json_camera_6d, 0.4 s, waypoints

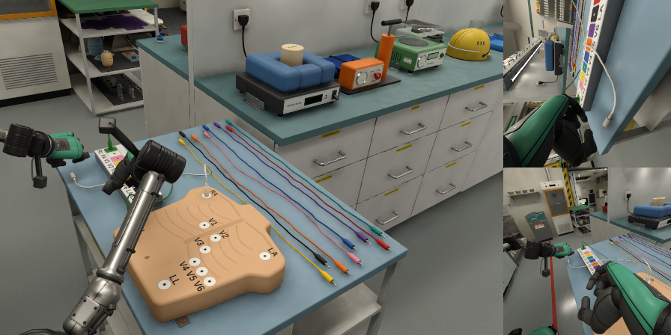R -290 34 845, -72 55 42, 9 -53 84, 5, tips 18 33 107, 18 62 108, 7 43 74, -10 40 66, -21 39 59. L -512 -14 1159, -38 31 87, -85 25 -46, 6, tips 18 -32 106, 18 -62 108, 6 -43 74, -9 -40 66, -21 -39 59. Base. Camera 1523, 5 -84 -53
{"right": {"position": [-0.290, 0.034, 0.845], "rotation": [-0.691, -0.643, -0.332, 0.086, -0.529, 0.844], "gripper": 0.005, "thumb": [0.018, 0.033, 0.107], "index": [0.018, 0.062, 0.108], "middle": [0.007, 0.043, 0.074], "ring": [-0.010, 0.040, 0.066], "little": [-0.021, 0.039, 0.059]}, "left": {"position": [-0.512, -0.014, 1.159], "rotation": [0.360, 0.918, -0.167, -0.850, 0.249, -0.464], "gripper": 0.006, "thumb": [0.018, -0.032, 0.106], "index": [0.018, -0.062, 0.108], "middle": [0.006, -0.043, 0.074], "ring": [-0.009, -0.040, 0.066], "little": [-0.021, -0.039, 0.059]}, "base": [0.000, 0.000, 0.000]}

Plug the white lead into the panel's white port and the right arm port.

{"right": {"position": [-0.290, 0.034, 0.844], "rotation": [-0.690, -0.643, -0.332, 0.086, -0.529, 0.844], "gripper": 0.005, "thumb": [0.018, 0.033, 0.107], "index": [0.018, 0.062, 0.108], "middle": [0.006, 0.043, 0.073], "ring": [-0.010, 0.040, 0.066], "little": [-0.021, 0.040, 0.059]}, "left": {"position": [-0.514, 0.029, 1.187], "rotation": [0.355, 0.922, -0.154, -0.855, 0.254, -0.453], "gripper": 0.006, "thumb": [0.018, -0.032, 0.107], "index": [0.018, -0.062, 0.108], "middle": [0.006, -0.043, 0.074], "ring": [-0.010, -0.040, 0.066], "little": [-0.021, -0.039, 0.059]}, "base": [0.000, 0.000, 0.000]}
